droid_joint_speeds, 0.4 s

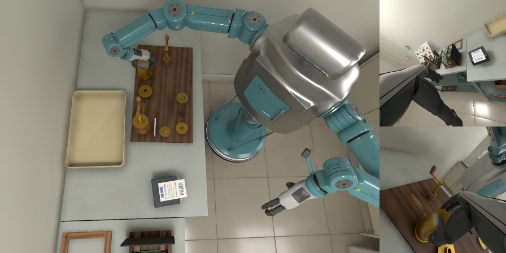R joints 94 56 -102 47 111 -113 -160, 420 -512 106, -1 1 -100, -87 49 1, 63, tips 15 8 124, 21 86 125, 4 86 126. L joints 128 69 -90 126 84 -86 57, 441 279 337, 0 0 -100, -100 0 0, 96, tips 15 12 123, 21 -106 124, 4 -106 125. Torso joints 297. Base. Camera 725 49 1142, -25 -17 -95, -76 65 9

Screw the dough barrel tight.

[0.00, -0.01, 0.00, -0.02, 0.00, 0.00, -0.01, 0.59, 0.000, 0.018, -0.002, 0.000, -0.017, -0.002, 0.002, -0.011, -0.002, 0.00, -0.01, 0.00, -0.01, 0.00, 0.00, 0.00, 0.00, 0.000, 0.000, 0.000, 0.000, 0.000, 0.000, 0.000, 0.000, 0.000, 0.000, 0.000, 0.000, 0.000]
